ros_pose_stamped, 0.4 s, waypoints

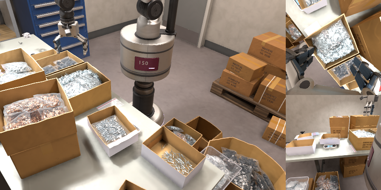R 300 -392 1053, 0 0 -100, 0 -100 0, 120. Camera 1356 -57 1623, -79 3 -62, 0 100 5
pose: {position: {x: 0.2998, y: -0.3920, z: 1.0526}, orientation: {x: -1.000, y: 0.000, z: 0.000, w: 0.000}}
gripper: {position: 0.1199}

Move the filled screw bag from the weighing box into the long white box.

pose: {position: {x: 0.3058, y: -0.3820, z: 1.0506}, orientation: {x: -1.000, y: 0.000, z: 0.000, w: 0.000}}
gripper: {position: 0.0798}
